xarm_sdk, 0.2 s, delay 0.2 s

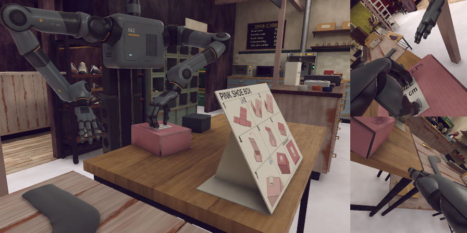R 187 -315 824, 1 0 -100, 96 -28 1, 28, tips 58 103 74, 33 142 97, 6 153 101, -22 144 97. L 388 -112 898, -1 -1 -100, 2 100 -1, 45, tips 16 -16 123, 26 -77 125, 6 -77 124, -15 -77 121. Base. Camera 1129 -695 1119, -72 66 -20, 67 74 1
right.set_servo_cartesian([187.2, -315.1, 823.8, 179.2, 0.0, 73.5])
right.set_gripper_position(247)
right.move_thumb(58.4, 103.2, 73.9)
right.move_index(33.3, 142.4, 96.6)
right.move_middle(5.6, 152.8, 101.4)
right.move_ring(-21.9, 144.3, 96.8)
left.set_servo_cartesian([387.8, -111.7, 897.5, -179.4, -0.6, 178.9])
left.set_gripper_position(398)
left.move_thumb(16.3, -15.6, 123.2)
left.move_index(26.3, -76.9, 124.7)
left.move_middle(5.6, -77.4, 124.4)
left.move_ring(-15.3, -77.4, 120.8)
base.move(0.0, 0.0, 0.0)

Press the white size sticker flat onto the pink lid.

right.set_servo_cartesian([187.8, -315.2, 823.8, 179.3, 0.0, 73.5])
right.set_gripper_position(249)
right.move_thumb(58.2, 103.6, 74.0)
right.move_index(33.5, 142.3, 96.7)
right.move_middle(5.6, 152.5, 101.2)
right.move_ring(-22.0, 143.8, 97.4)
left.set_servo_cartesian([388.3, -109.2, 892.5, -175.2, -0.8, 178.8])
left.set_gripper_position(223)
left.move_thumb(17.5, -22.3, 123.3)
left.move_index(26.2, -72.7, 123.7)
left.move_middle(5.6, -75.4, 124.4)
left.move_ring(-15.0, -76.8, 120.8)
